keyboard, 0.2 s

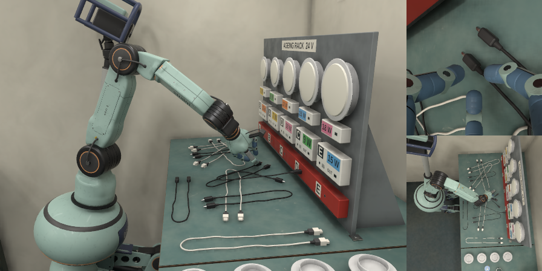R 163 407 1064, 50 74 44, -55 67 -50, 24, tips 0 -20 147, 17 10 147, -17 10 147. Base. Camera 1252, -1 29 96, 100 4 0

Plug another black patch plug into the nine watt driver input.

> d8 f7 w10
